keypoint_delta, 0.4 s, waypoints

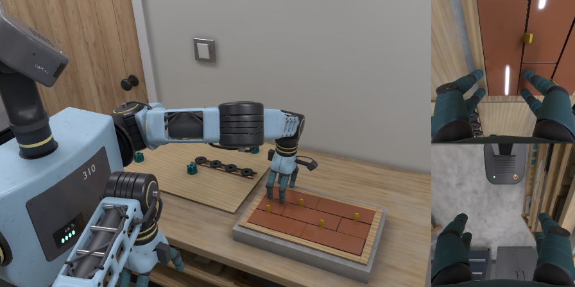R -161 621 526, 0 100 0, 48 0 88, 112, tips 19 -66 131, 19 66 131, -19 66 131, -19 -66 131. L 140 765 983, -8 100 2, -48 -2 -88, 63, tips 19 40 131, 19 -40 131, -19 -40 131, -19 39 131. Base. Camera 832, -4 52 86, 100 7 0

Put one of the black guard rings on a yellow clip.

R500500500 L494459510504501509495500492t500494500i500505500m500505500r500495500 B500500500
